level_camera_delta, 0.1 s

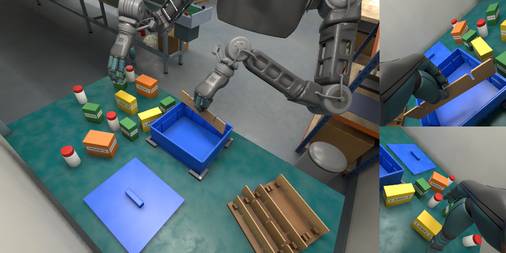R -208 449 669, 0 100 -1, -35 -1 -94, 96, tips 15 -12 123, 21 106 124, 4 106 125, -13 107 122. L 83 476 524, -1 100 0, 74 1 67, 0, tips 16 -40 124, 24 -52 125, 7 -52 125, -10 -43 56. Base. Camera 630, 6 74 67, 100 -8 0

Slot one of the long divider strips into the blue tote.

R500500500 L501504500497500501500t504478491i497511496m499511495
